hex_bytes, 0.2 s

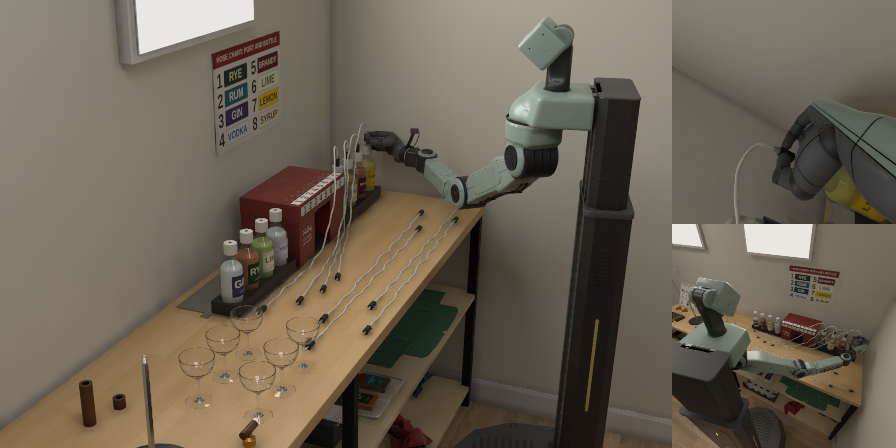R 105 895 3125, -98 -12 15, 14 3 99, 2, tips 22 41 128, 24 70 131, 8 54 76, -14 52 67. Base. Camera 1125, 0 37 93, 100 0 0

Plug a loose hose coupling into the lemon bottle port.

7C58017F5800800800FFE800800800800800800800800800800800800800800800
